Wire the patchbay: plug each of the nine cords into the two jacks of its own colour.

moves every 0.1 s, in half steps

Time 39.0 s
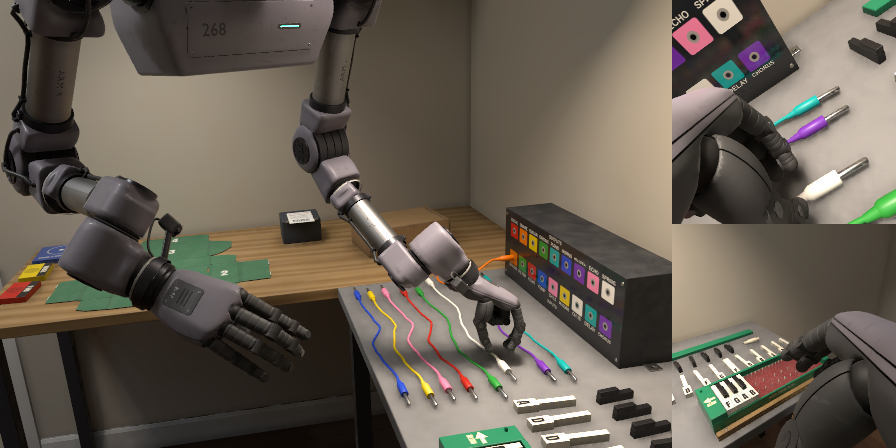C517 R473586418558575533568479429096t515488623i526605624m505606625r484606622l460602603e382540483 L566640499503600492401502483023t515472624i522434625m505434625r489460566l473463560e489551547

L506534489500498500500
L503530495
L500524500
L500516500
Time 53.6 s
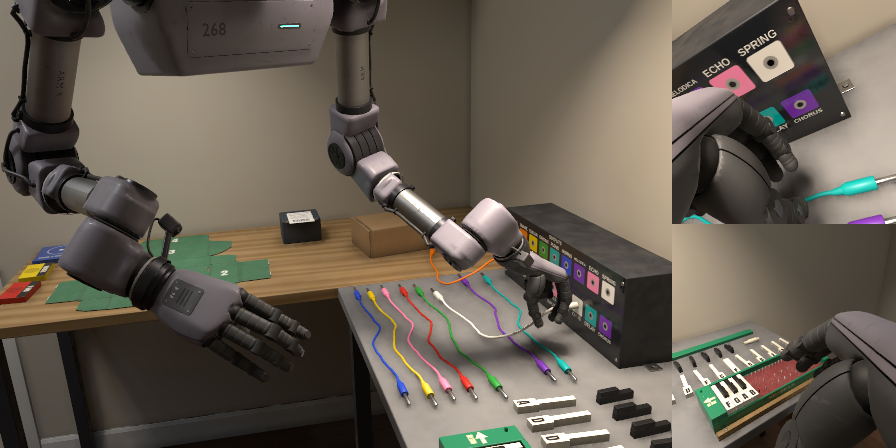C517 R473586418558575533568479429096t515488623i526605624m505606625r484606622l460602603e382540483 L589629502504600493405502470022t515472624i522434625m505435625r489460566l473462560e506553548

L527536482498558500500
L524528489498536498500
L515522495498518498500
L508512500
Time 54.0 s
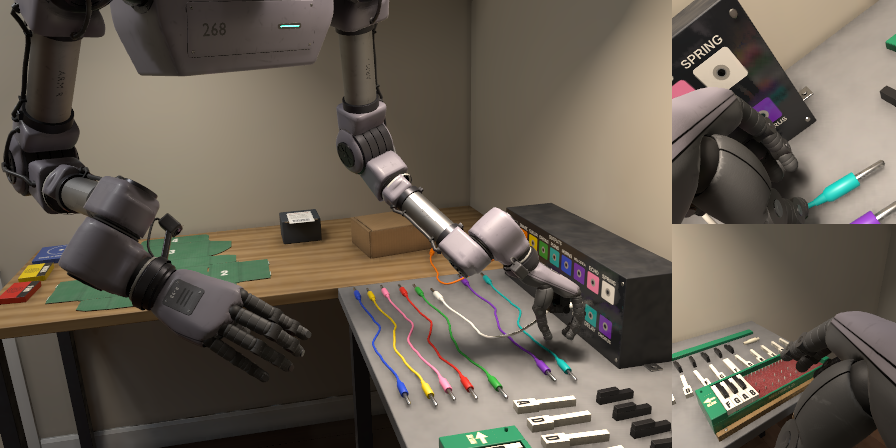C517 R473586418558575533568479429096t515488623i526605624m505606625r484606622l460602603e382540483 L593635500503600492400502493022t515472624i522434625m505435625r489460566l473462560e510552549

hold
hold
L500500500
L500502498
L498510492
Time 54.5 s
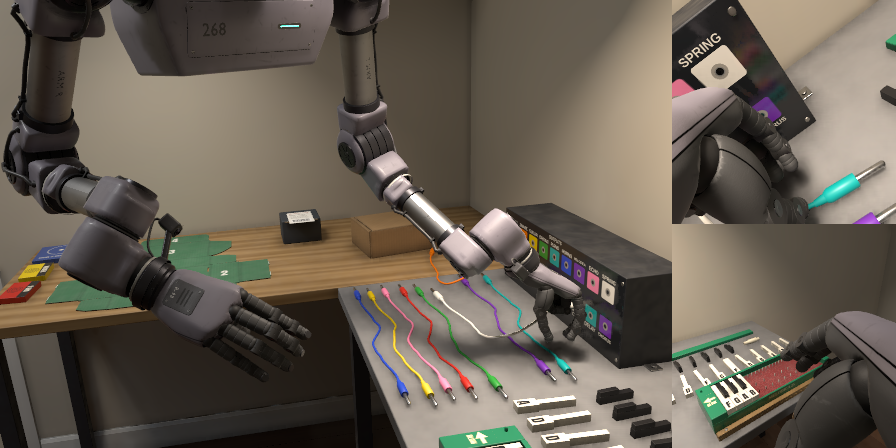C517 R473586418558575533568479429096t515488623i526605624m505606625r484606622l460602603e382540483 L594635500503600491400502493022t515472624i522434625m505435625r489460566l473462560e511552549

L499520486
L500530478500498500500
L498538478
L499536484500498500500
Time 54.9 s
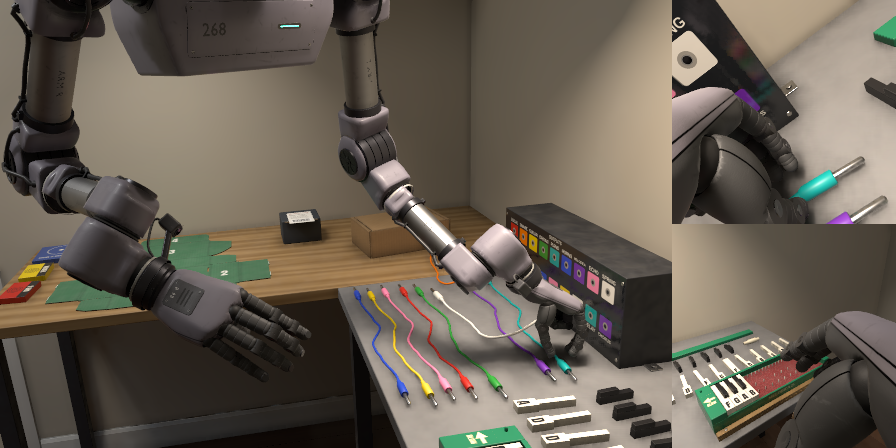C517 R473586418558575533568479429096t515488623i526605624m505606625r484606622l460602603e382540483 L593641496503600492400502492022t515472624i522434625m505435625r489460566l473462560e511554543

L499530494
L500522498
L500516500
hold
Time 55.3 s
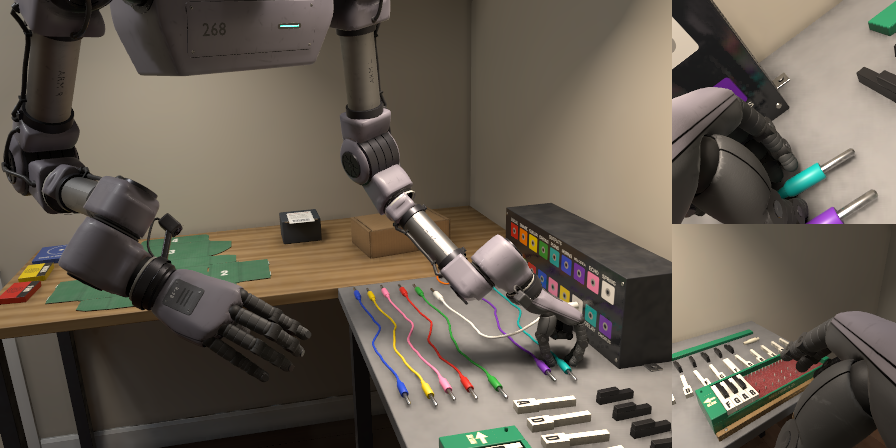C517 R473586418558575533568479429096t515488623i526605624m505606625r484606622l460602603e382540483 L594646495503600491400502491023t515473624i522434625m505435625r489460566l473462560e512555539

Lt500497500i500502500m500501500
Lt500494500i500505500m500504500
hold
Lt501493500i500505500m500504500
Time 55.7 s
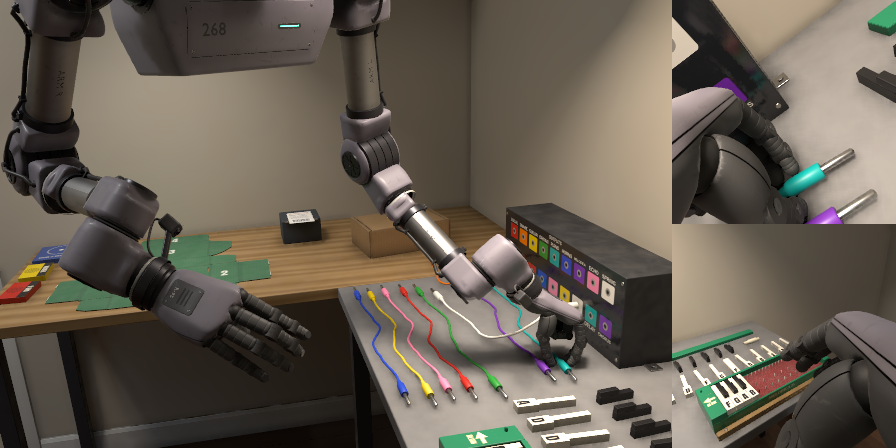C517 R473586418558575533568479429096t515488623i526605624m505606625r484606622l460602603e382540483 L593646495502600491400502491018t514471625i522438625m505438625r489460566l473462560e512555539

Lt501492499i499505500m500505500
L500506502t501492499i499505500
Lt501491499i499506500m500505500
Lt501490499i499506500m500505500
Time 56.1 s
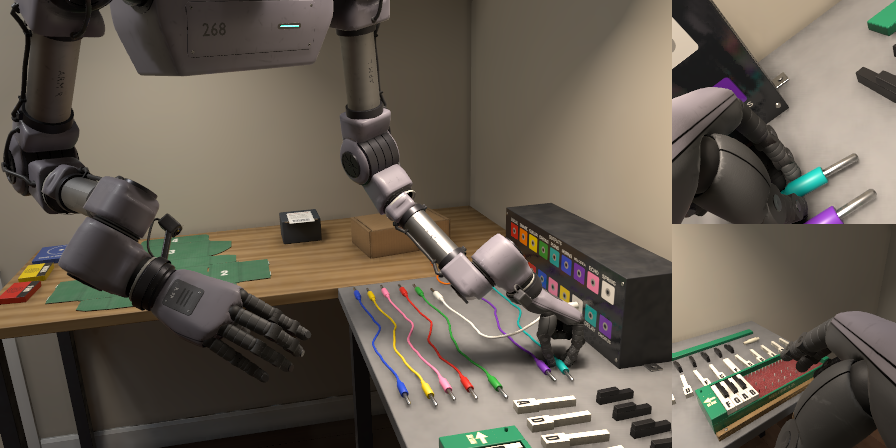C517 R473586418558575533568479429096t515488623i526605624m505606625r484606622l460602603e382540483 L593645495502600491400501491012t514470626i521444626m505443625r489460566l473462560e512555539

Lt501494499i500501499m500505500
Li500500499m500505500
Lt502479493i499510496m500505497r500500499l500500499
Lt504466486i499517493m500510493r500500497l500500497
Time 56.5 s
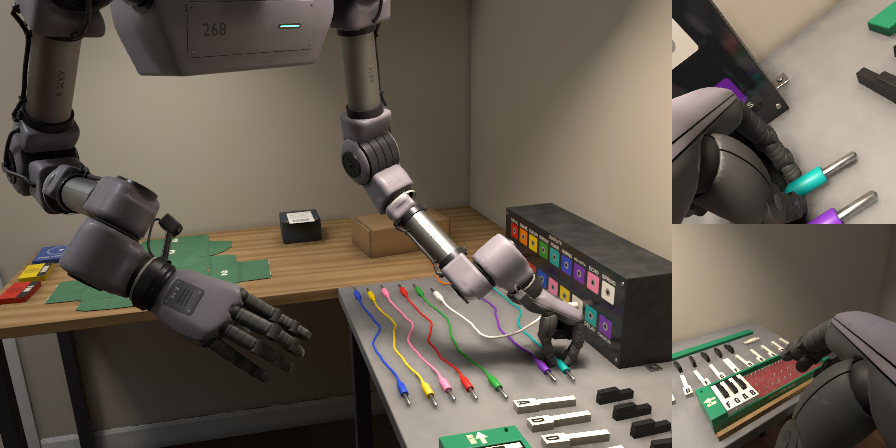C517 R473586418558575533568479429096t515488623i526605624m505606625r484606622l460602603e382540483 L593645495502600491400501491007t514469625i521445626m505447625r489460566l473462559e512555539

Lt505458480i498522491m500514491
Lm500514491r500500497
Lr500500497l500500498
Ll500500498
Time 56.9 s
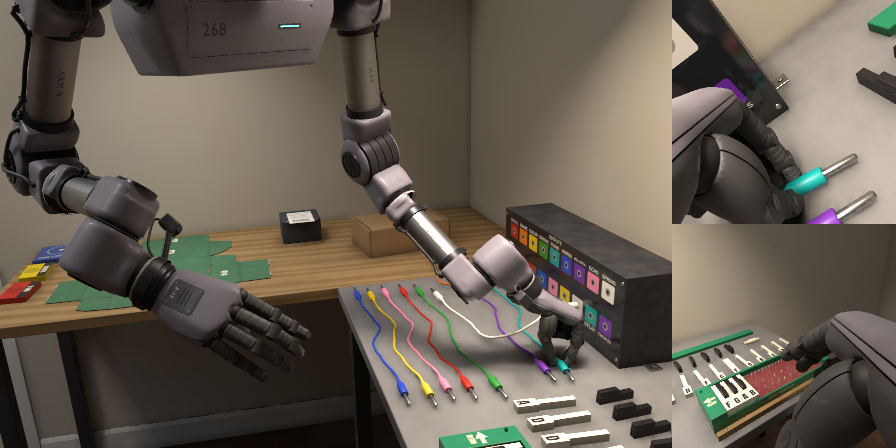C517 R473586418558575533568479429096t515488623i526605624m505606625r484606622l460602603e382540483 L593646495503600491400502491006t513467625i521445626m505447624r489460561l473462556e512556539

Lr500500497l500500498
L501506504t507461481i498522490l500500498
L507504505r500499497l500499498
L511502504t505471489i499516494m500510495r500500499l500500499
L511504504t501491498i500504499m500503499r500500501l500500501
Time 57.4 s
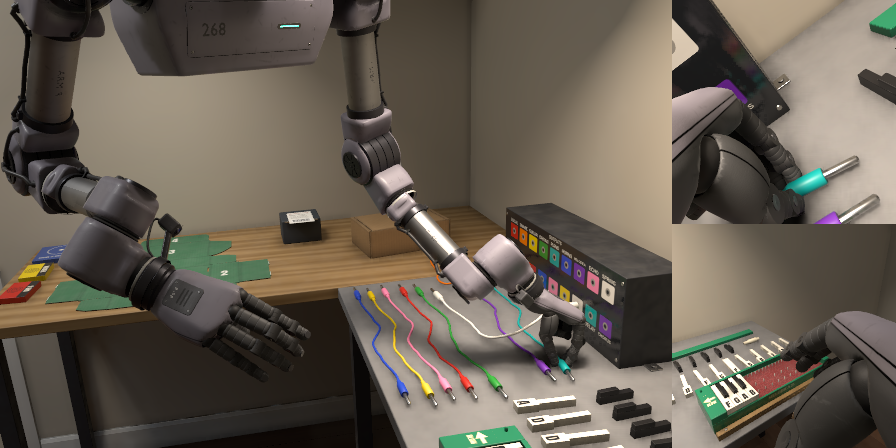C517 R473586418558575533568479429096t515488623i526605624m505606625r484606622l460602603e382540483 L594645495503600491400502491006t513467625i521446626m505447624r488459558l473462553e513555539

L505506503t500500499i500499500m500499500
Lt500500499
Lt502486497i499507498m500503499r500501506l500500505
Lt504472492i499515495m500510496r500500504l500500503
